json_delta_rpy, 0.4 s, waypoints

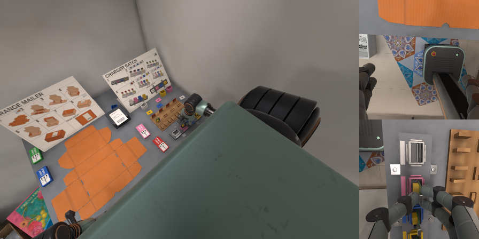R 370 -347 81, 17 7 -98, 98 7 17, 0, tips 0 -8 146, 12 10 146, -12 8 147. L 250 269 141, 0 0 -100, 0 -100 0, 126, tips 0 75 145, 12 -74 147, -12 -74 147. Base. Camera 99 -47 816, 36 -35 -86, -69 -72 0

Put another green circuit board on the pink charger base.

{"right": {"position": {"x": -0.7, "y": 0.1, "z": -10.5}, "thumb": {"thumb_x": 0.0, "thumb_y": 8.2, "thumb_z": -3.3}, "index": {"index_x": 0.0, "index_y": -5.5, "index_z": -2.4}, "middle": {"middle_x": 0.0, "middle_y": -8.1, "middle_z": -3.1}}, "left": {"position": {"x": -0.2, "y": -0.1, "z": 0.0}}, "base": {"forward": -0.1, "left": 0.1, "turn_left": 0.0}}
